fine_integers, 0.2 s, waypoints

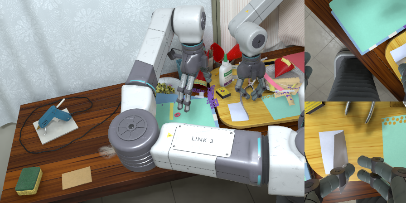R 415 -219 102, -1 0 -100, -80 -60 1, 3, tips 0 -9 143, 12 11 145, -12 10 145. L 489 10 257, 0 0 -100, 0 -100 0, 126, tips 0 75 145, 12 -74 147, -12 -74 147. Camera 24 723 917, 53 -58 -62, -80 -58 -14
41512,-21945,10198,28062,-14040,-79,303,0,-935,14299,1151,1148,14484,-1152,1010,14500,48930,1041,25706,-31394,-4,21,12610,0,7515,14544,1152,-7409,14653,-1152,-7409,14652

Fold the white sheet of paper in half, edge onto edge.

42491,-21310,8838,28335,-13564,85,907,0,-1435,14599,1151,1348,14684,-1151,1310,14700,48958,1067,25690,-31406,-6,15,12610,0,7515,14544,1152,-7409,14652,-1151,-7409,14652
